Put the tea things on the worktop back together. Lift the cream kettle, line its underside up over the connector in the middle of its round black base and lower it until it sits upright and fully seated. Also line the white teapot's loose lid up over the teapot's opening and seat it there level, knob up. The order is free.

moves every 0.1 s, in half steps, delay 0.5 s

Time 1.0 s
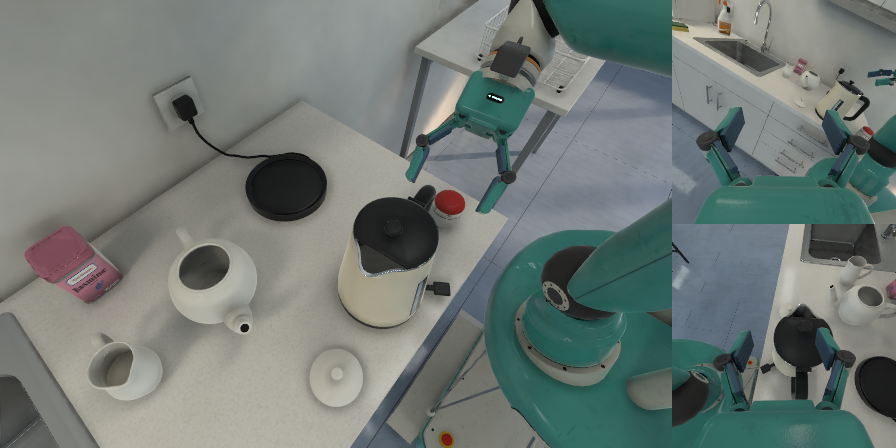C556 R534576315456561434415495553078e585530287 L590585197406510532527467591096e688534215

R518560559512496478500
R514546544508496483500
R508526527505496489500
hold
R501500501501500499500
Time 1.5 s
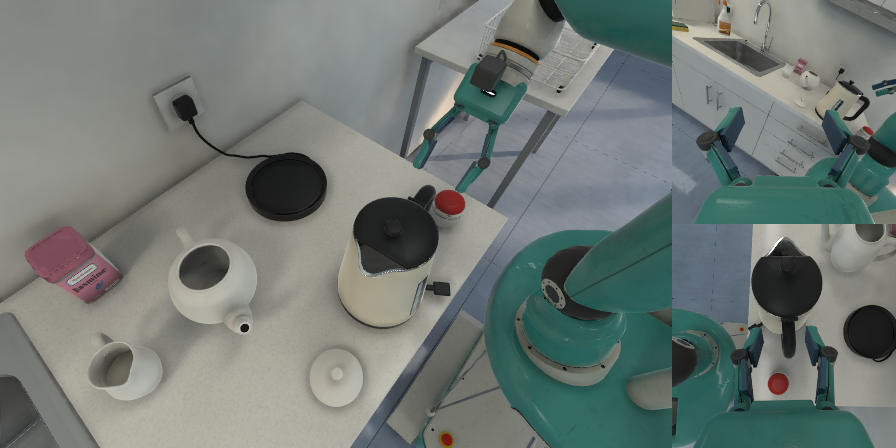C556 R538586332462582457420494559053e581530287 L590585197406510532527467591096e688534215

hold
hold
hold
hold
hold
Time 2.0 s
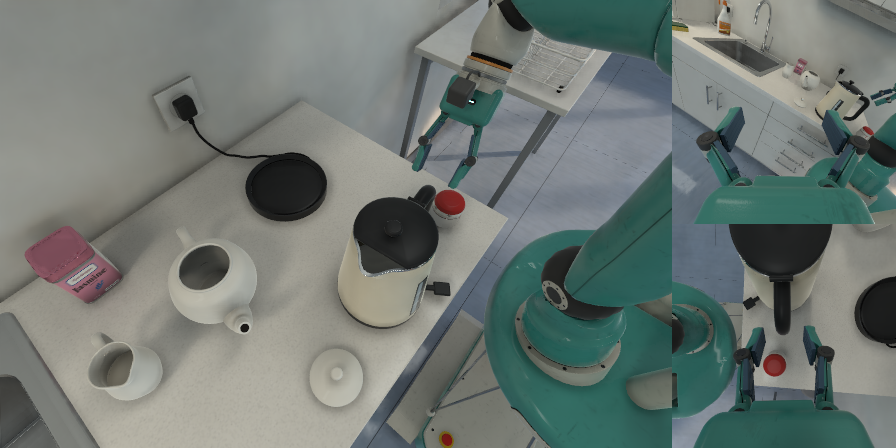C556 R541595340473587460417500556050e580529297 L590585197406510532527467591096e688534215

R500496500
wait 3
R497508494
R493522487
R487534479
R484542476500502500500
R484544476
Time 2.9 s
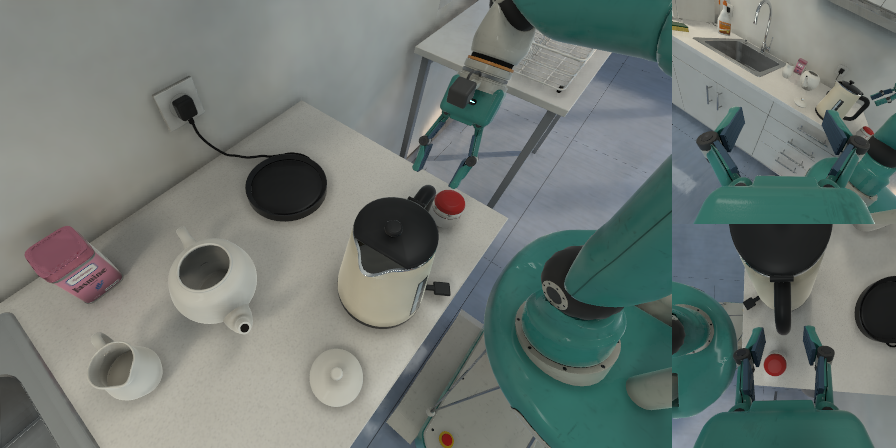C556 R541595340473587460418500557050e580529297 L590585197406510532527467591096e688534215

R485544478
R485542478
R485538481
R487532482
R491526486
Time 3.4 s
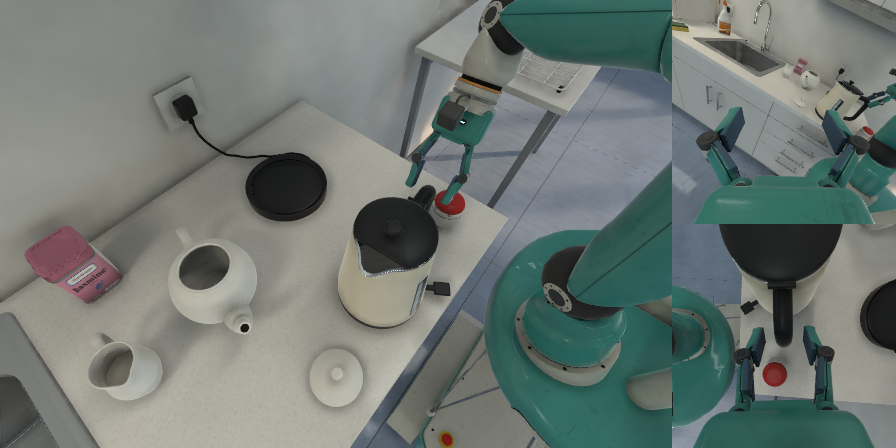C556 R538602336473587460418500557050e583529297 L590585197406510532527467591096e688534215

R496514493
hold
R500498500
R500498500500500500460
R500498500500500500460
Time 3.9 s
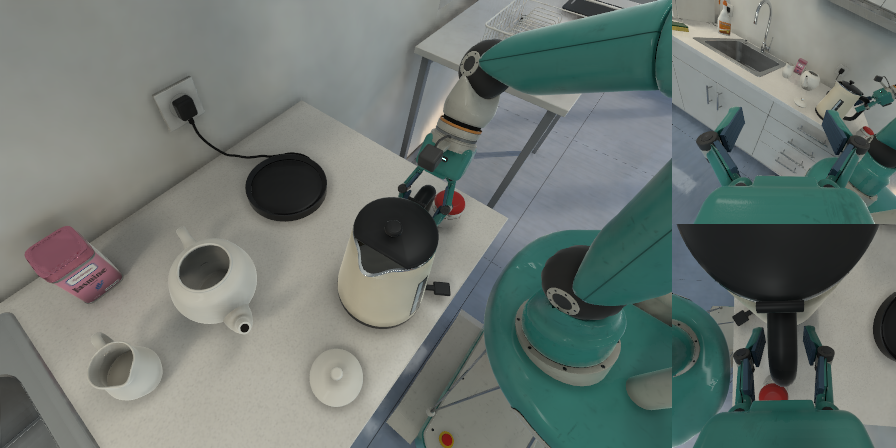C556 R534613330473588460418500557050e585529300 L590585197406510532527467591096e688534215

R500498500500500500460
R500498500500500500460
R500498500500500500468
hold
hold
hold
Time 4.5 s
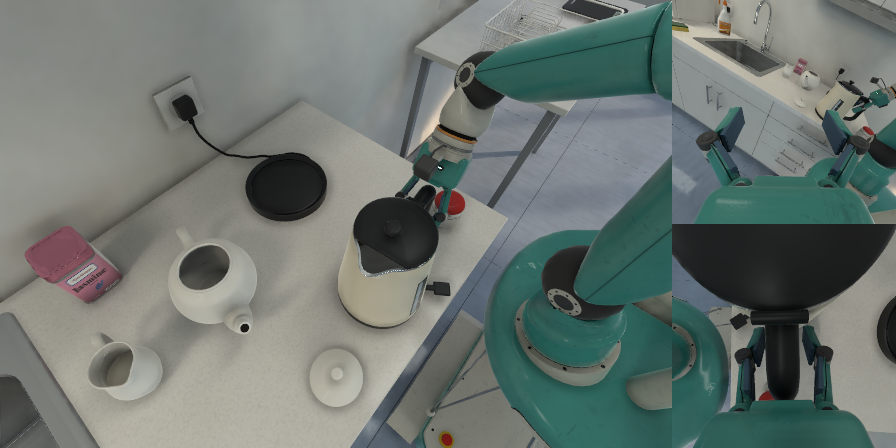C556 R534615329472587460418500557044e585529301 L590585197406510532527467591096e688534215

hold
hold
R500482500
R500466500
R497446503
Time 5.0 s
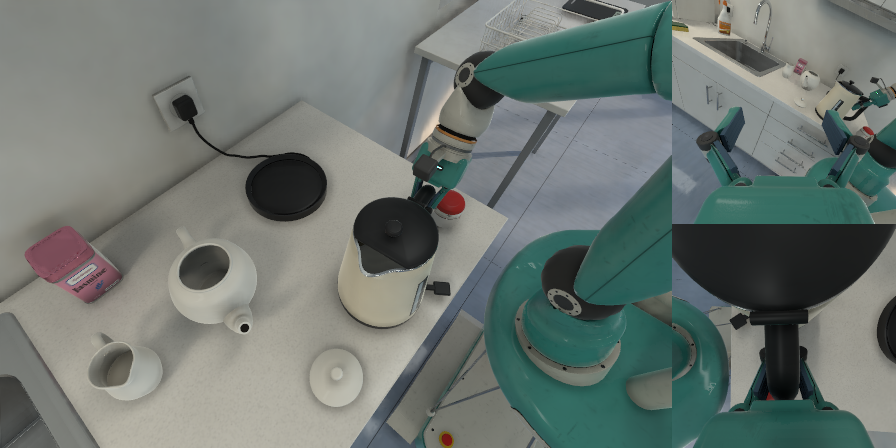C556 R534615330473588461418500557002e586529301 L590585197406510532527467591096e688534215

R493434507494502506500
R480436530494510506500
R463452550496514504500
R453472563496518504500
R452484565494520506500
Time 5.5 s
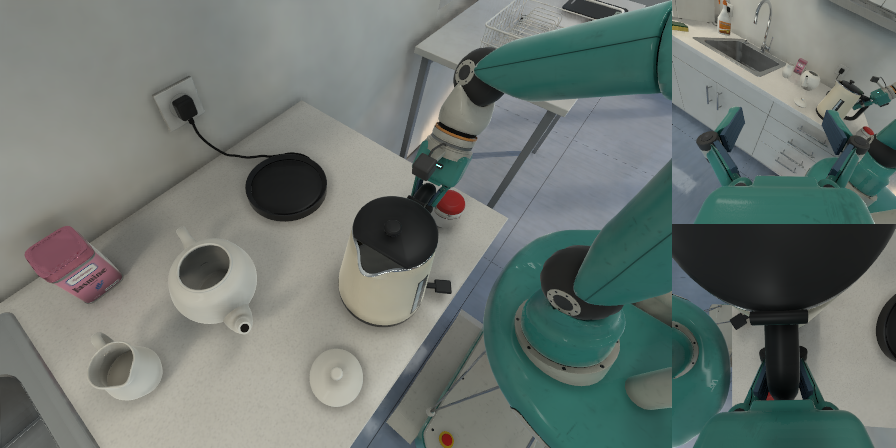C556 R534614330474589463418501558002e587529300 L589585197406511532527467591096e688534215

R451486566494520506500
R451486566497520506500
R449490568497520506500
R448492566497520506500
R449492565496518507500
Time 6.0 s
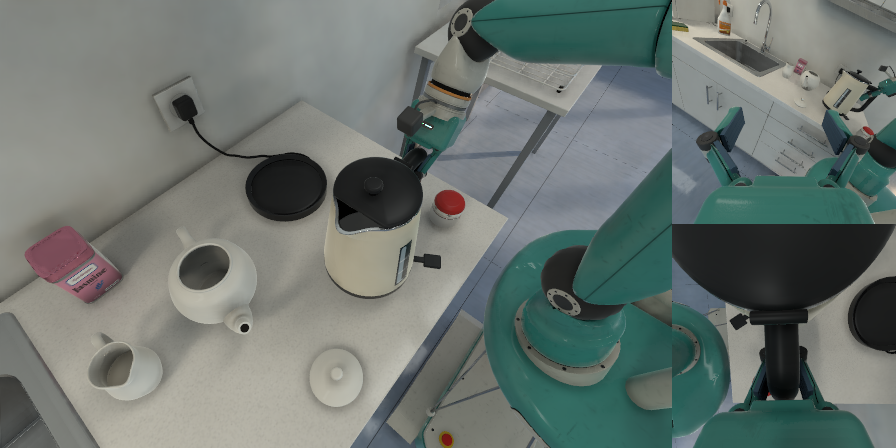C556 R527602339471589465423501564002e584529303 L590585197406510532527467591096e688534215

R449492565496518507500
R449494565497520506500
R449494565497520506500
R452494562499518507500
R455494556497516509500
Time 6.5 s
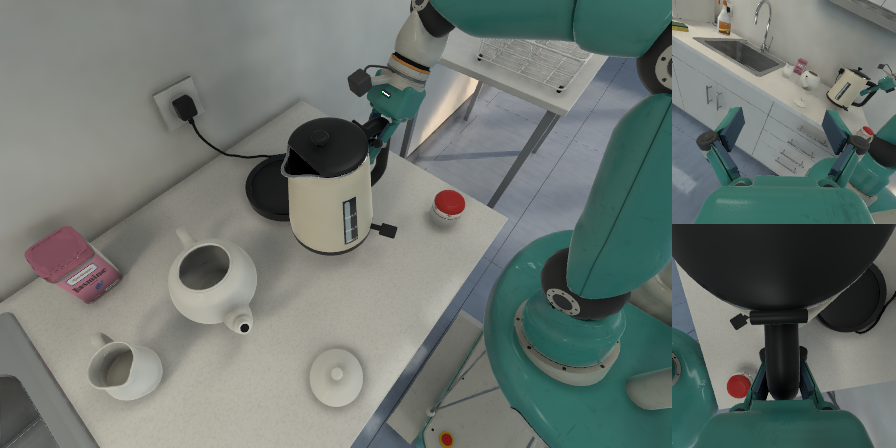C556 R513602356465589471437501577002e574532317 L590585197406510532527467591096e688534215

R464492543497514509500
R475490529497510509500
R489488514
R499486504
hold
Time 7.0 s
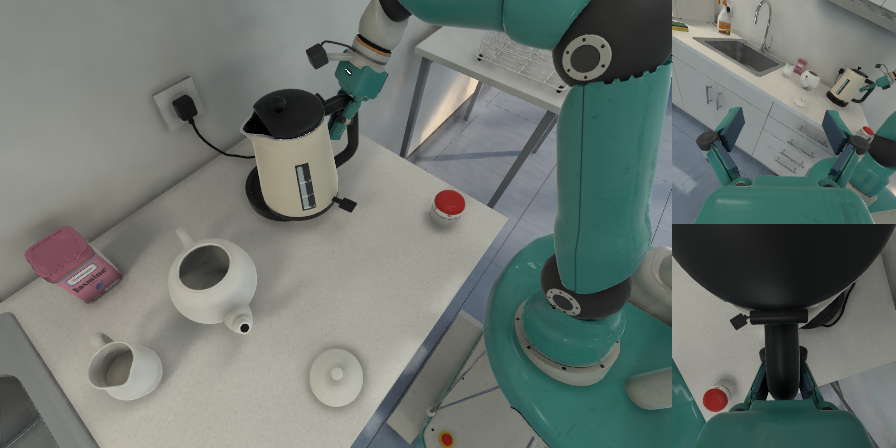C556 R499603373461589477451501587002e564539330 L589585197406511532527467591096e688534215

R503486500497500509500
hold
R503488500497500509500
R504488498497500509500
hold
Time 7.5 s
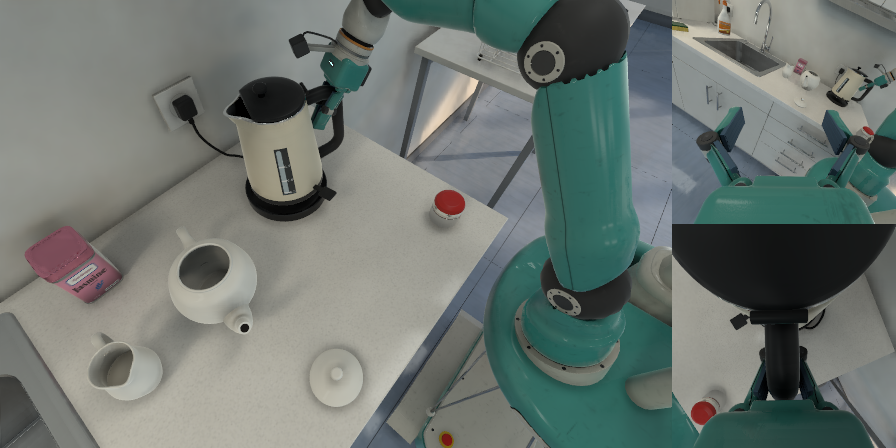C556 R492604380458589480458501591002e560543335 L589585197406511532527467591096e688534215

R501488499496500507500
hold
hold
R503498500
R503506500496500507500
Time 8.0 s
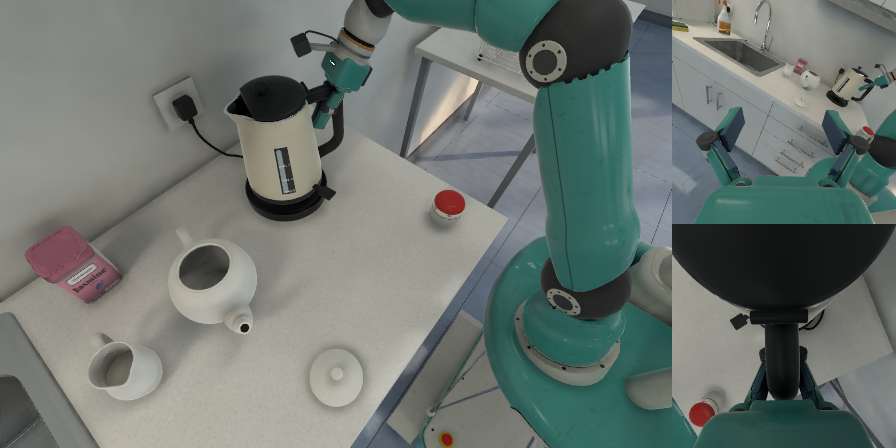C556 R493604381457588480458500591002e561543335 L589585197406511532527467591096e688534215

R503510500
R501510501
R503508500
R504508498
R503506500
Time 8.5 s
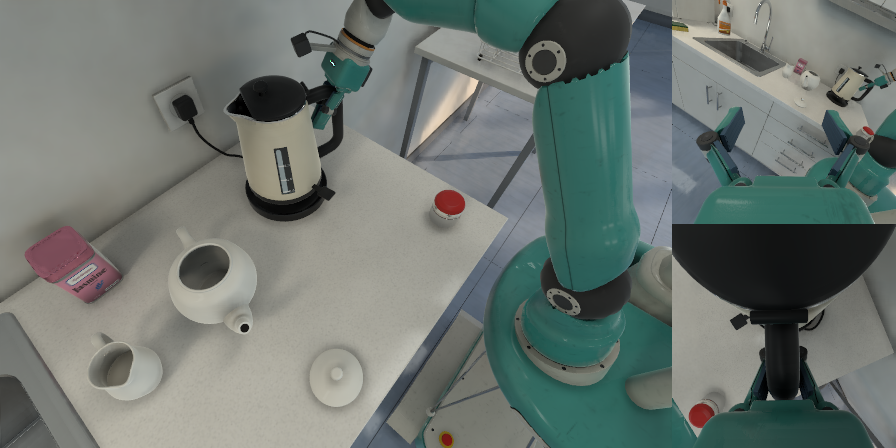C556 R492605380456588480458500591002e561543335 L589585197406511532527467591096e688534215

R503504500
hold
R501504499500500500540
R501504499500500500540
R501504499499500501540
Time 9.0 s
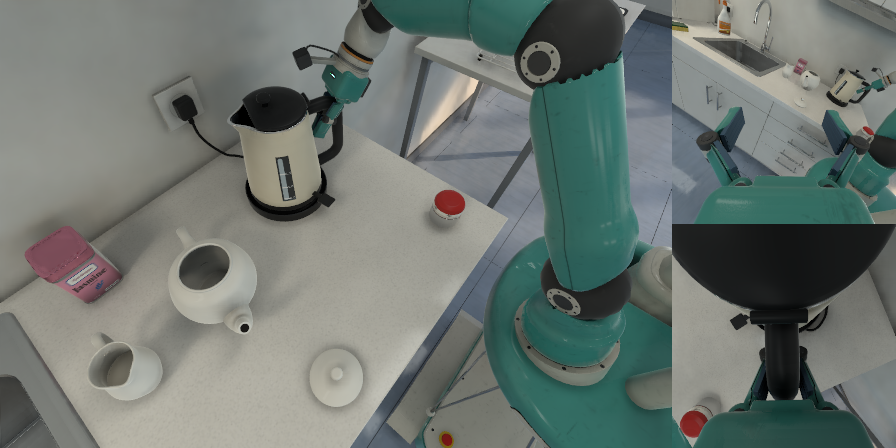C556 R492610381456587479458500591002e560544336 L589585197406511532527467591096e688534215

R500502500499500501540
R500500500500500500532
hold
hold
hold
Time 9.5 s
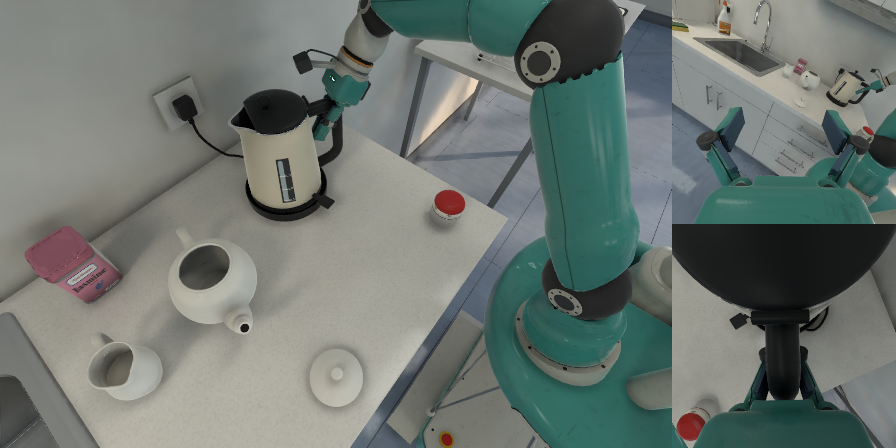C556 R492612381456587480458500591007e560544336 L590585197406510532527467591096e688534215

hold
hold
R516490507
R531480513
R550468523
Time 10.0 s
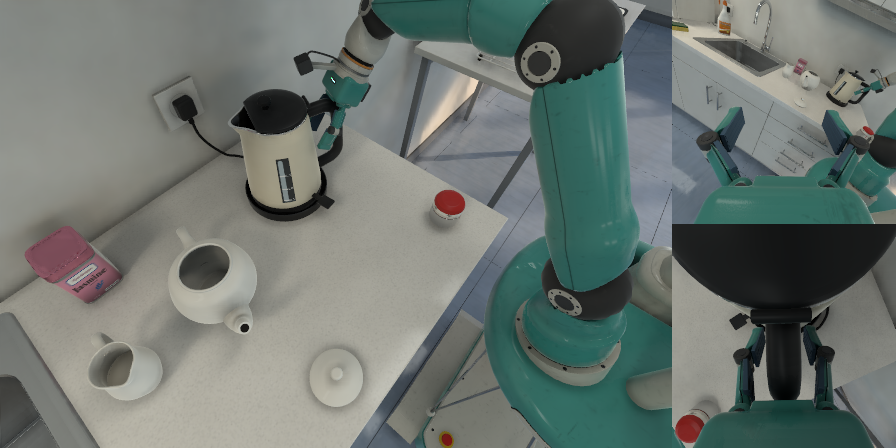C556 R492612380456587480458500591050e560544336 L590585197406510532527467591096e688534215

R562460528
R570456528
R570460517499498499500
R557476477499494499500
R541496431500492500500
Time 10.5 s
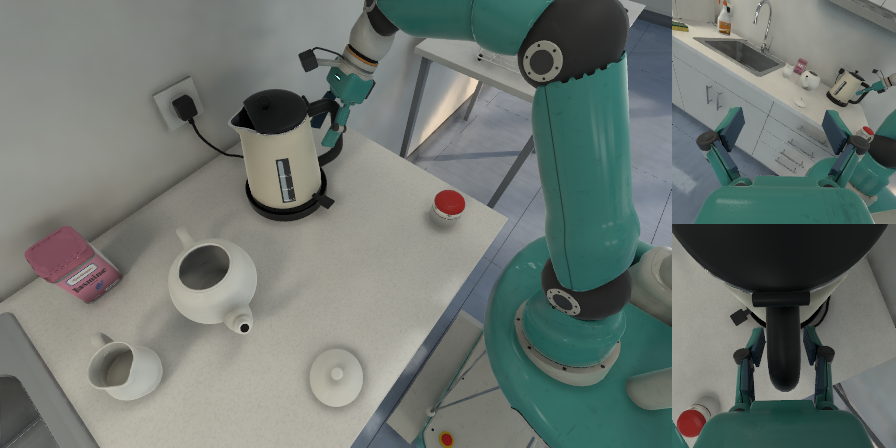C556 R495610382456587479458500591050e561543336 L590585197406510532527467591096e688534215

R526508403500490500500
R520512395500490500500
R517514398499490499500
R517514398499490499500
R516514396499490499500
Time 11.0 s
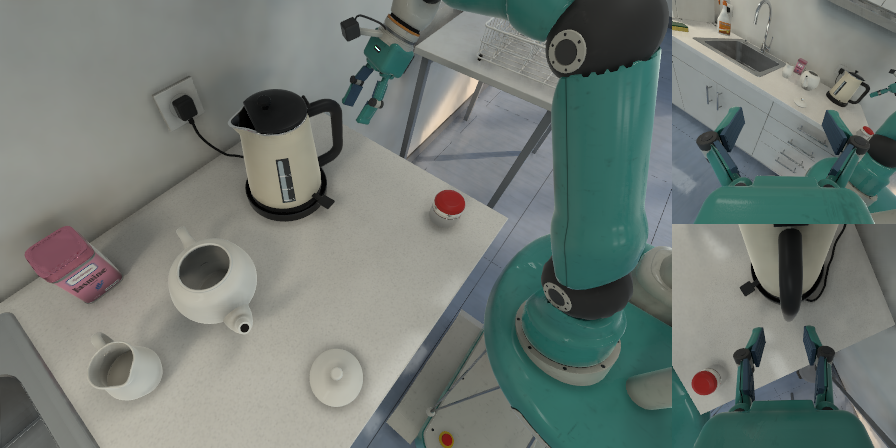C556 R512601385456587478456500590050e566539333 L590585197406510532527467591096e688534215

R514514395500490500500
R510514396500490500500
R505514397499488499500
R496514397499488499500
R488514397499490501500
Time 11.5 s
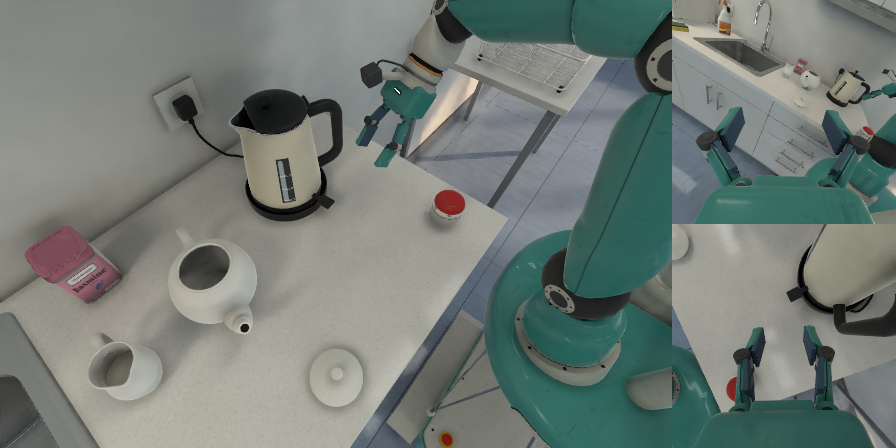C556 R518605359458587475449500586050e575531313 L590585197406510532527467591096e688534215

R481514399499490501500
R473514400499490499500
R469514402499490499500
R464514402499490501500
R462514400499490501500
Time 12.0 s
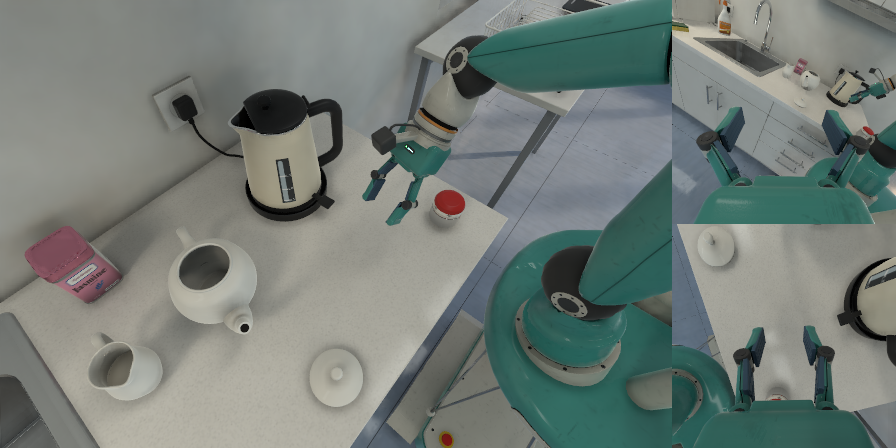C556 R520610331461587471441500581050e590528302 L590585197406510532527467591096e688534215

R462512400499492501500
R461512402499492501500
R462516403499490501500
R467526416497492500500
R471538434497494500500
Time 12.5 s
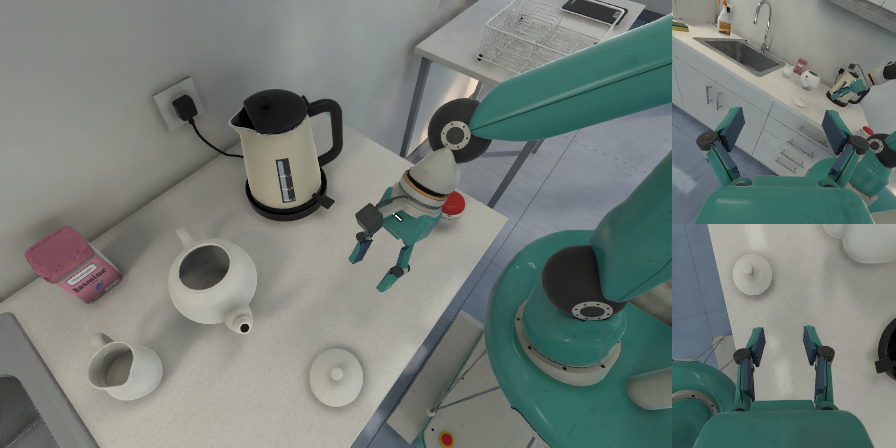C556 R514614304463587468434500575050e598529315 L590585197406510532527467591096e688534215

R479542461
R488538483
R496522496
hold
hold
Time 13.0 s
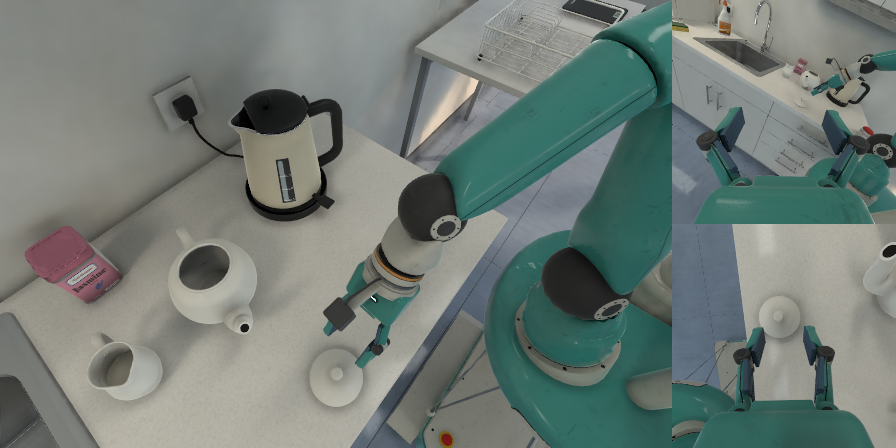C556 R505620279466587465428500569050e582532323 L590585197406510532527467591096e688534215

hold
hold
R497512500500500500489
R496526499500500500483
R496534499
